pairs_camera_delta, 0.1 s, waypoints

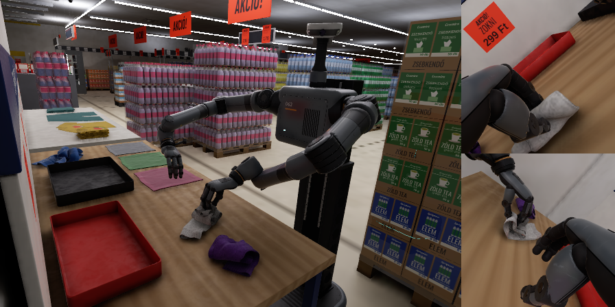R -233 92 1162, 9 100 -3, 37 -6 -93, 50, tips 17 13 123, 27 80 125, 6 80 125, -16 80 121. L -85 200 1021, -37 92 10, 80 26 54, 9, tips 17 -33 124, 24 -58 126, 6 -57 125, -13 -50 121. Base. Camera 537, 4 -96 -29

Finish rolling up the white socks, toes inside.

R: position x=+0 y=+0 z=-1 rotation rx=+0.0 ry=-0.8 rz=+0.2 grip=+1 thumb thumb_x=+0 thumb_y=+0 thumb_z=+0 index index_x=+0 index_y=+0 index_z=+0 ring ring_x=+0 ring_y=+0 ring_z=+0 | L: position x=+4 y=+4 z=+6 rotation rx=+0.0 ry=+0.3 rz=+0.0 grip=-9 thumb thumb_x=+0 thumb_y=-5 thumb_z=-1 index index_x=+0 index_y=+3 index_z=-1 middle middle_x=+0 middle_y=+2 middle_z=-1 ring ring_x=+0 ring_y=+0 ring_z=+0
